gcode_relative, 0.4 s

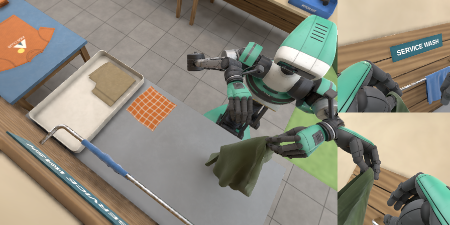R 540 -101 613, 61 56 -56, 54 21 81, 14, tips 15 32 125, 21 61 125, 4 62 125, -12 62 122, -28 64 109. L 581 -5 653, 30 -61 -74, -85 18 -50, 0, tips 13 -47 121, 22 -53 125, 2 -55 125, -12 -48 122, -27 -50 109. Base. Camera 925 -212 1234, -37 -18 -91, -56 83 6

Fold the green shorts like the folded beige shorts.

T1 G91 G1 X-4.3 Y-4.9 Z1.0 A0.0 B0.0 C0.0 S28.7
T1 M100 (thumb) 0.0 -6.0 0.2
T1 M100 (index) 0.2 6.3 0.3
T1 M100 (middle) 0.0 5.9 0.1
T1 M100 (ring) 0.0 6.2 0.0
T1 M100 (little) -0.3 6.4 0.0
